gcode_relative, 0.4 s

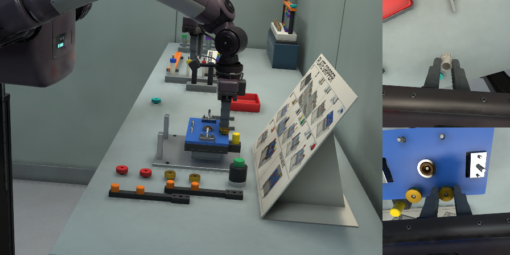R 565 -17 81, 0 0 -100, -10 99 0, 24. L 441 305 183, 0 0 -100, -35 -94 0, 17. Base. Camera 653 -1411 525, -12 94 -32, 99 14 6

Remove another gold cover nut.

T1 G91 G1 X-0.2 Y1.0 Z0.1 A0.1 B0.0 C47.9 S0.3
T2 G91 G1 X0.0 Y0.0 Z0.0 A0.0 B0.0 C0.0 S0.0
